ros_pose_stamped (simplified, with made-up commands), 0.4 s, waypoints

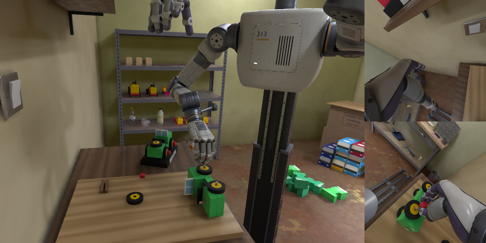R 312 -147 966, 3 5 -100, 52 85 6, 15, tips 16 31 124, 21 59 126, 4 61 125, -13 55 122, -28 57 109. L 620 -81 1386, 0 0 -100, -100 0 0, 96, tips 15 12 123, 21 -106 124, 4 -106 125, -13 -107 122, -28 -104 102. Base. Camera 1033 210 1351, -80 -51 -30, -55 84 3
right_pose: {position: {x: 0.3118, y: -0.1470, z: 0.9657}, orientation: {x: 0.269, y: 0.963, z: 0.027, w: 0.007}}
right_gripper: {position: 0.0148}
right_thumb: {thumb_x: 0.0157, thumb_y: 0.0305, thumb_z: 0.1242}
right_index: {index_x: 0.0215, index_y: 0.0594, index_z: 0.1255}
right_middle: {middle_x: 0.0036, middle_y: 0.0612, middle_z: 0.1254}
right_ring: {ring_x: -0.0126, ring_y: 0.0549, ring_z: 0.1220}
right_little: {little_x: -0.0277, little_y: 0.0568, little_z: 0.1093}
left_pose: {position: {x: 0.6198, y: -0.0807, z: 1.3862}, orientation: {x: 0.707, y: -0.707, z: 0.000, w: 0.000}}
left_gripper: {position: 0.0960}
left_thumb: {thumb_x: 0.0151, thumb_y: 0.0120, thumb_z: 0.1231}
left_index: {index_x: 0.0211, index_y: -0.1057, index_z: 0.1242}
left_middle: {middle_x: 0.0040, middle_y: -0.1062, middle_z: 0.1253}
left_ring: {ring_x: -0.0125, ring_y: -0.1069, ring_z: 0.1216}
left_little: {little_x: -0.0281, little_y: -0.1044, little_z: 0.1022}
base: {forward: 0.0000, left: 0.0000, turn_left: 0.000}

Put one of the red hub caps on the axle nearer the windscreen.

right_pose: {position: {x: 0.3014, y: -0.1495, z: 0.9614}, orientation: {x: 0.269, y: 0.962, z: 0.051, w: 0.011}}
right_gripper: {position: 0.0007}
right_thumb: {thumb_x: 0.0165, thumb_y: 0.0415, thumb_z: 0.1211}
right_index: {index_x: 0.0209, index_y: 0.0527, index_z: 0.1234}
right_middle: {middle_x: 0.0042, middle_y: 0.0567, middle_z: 0.1236}
right_ring: {ring_x: -0.0125, ring_y: 0.0549, ring_z: 0.1219}
right_little: {little_x: -0.0276, little_y: 0.0575, little_z: 0.1093}
left_pose: {position: {x: 0.6200, y: -0.0804, z: 1.3863}, orientation: {x: 0.707, y: -0.707, z: 0.000, w: 0.000}}
base: {forward: -0.0002, left: -0.0003, turn_left: 0.000}
